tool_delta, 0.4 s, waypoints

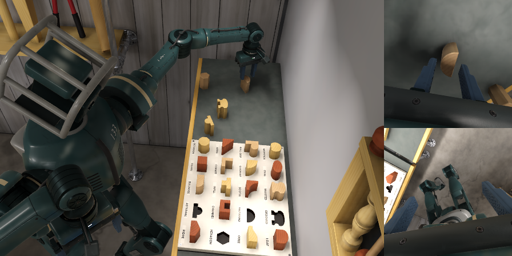R -204 756 361, 0 100 0, -77 0 -63, 110. L 240 1042 1250, 0 100 0, -93 0 -37, 39. Base. Camera 1124, 0 74 67, 100 -1 0

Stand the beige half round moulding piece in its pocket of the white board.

R500500500 L500500532 B500500500
